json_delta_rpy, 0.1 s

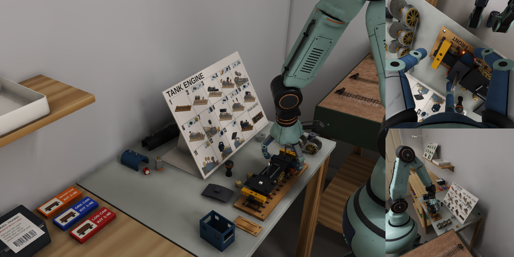R 229 -141 71, -9 -27 -96, 37 89 -28, 100, tips 0 -57 147, 51 29 146, -50 29 146. Base. Camera 244 832 744, 24 -82 -52, -96 -26 -3

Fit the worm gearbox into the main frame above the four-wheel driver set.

{"arm": {"position": {"x": 0.0, "y": 0.0, "z": 1.0}}}
